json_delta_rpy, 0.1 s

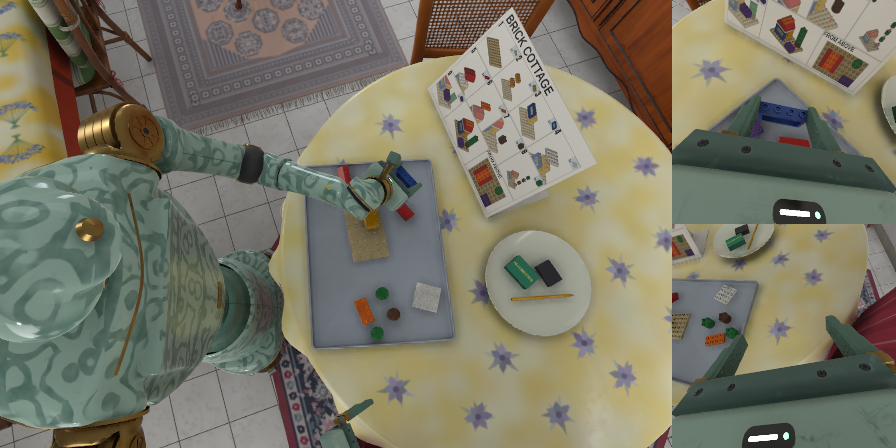R 464 -297 166, 72 26 -64, 34 -94 0, 110. L 590 267 115, 65 44 -62, 57 -82 1, 63. Base. Camera 384 -83 1039, 2 25 -97, 100 -6 1

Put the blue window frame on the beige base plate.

{"left": {"position": {"x": -19.9, "y": -11.4, "z": 3.3}, "rotation": {"roll": -0.1, "pitch": -0.2, "yaw": -4.0}, "grip": 0.48}}
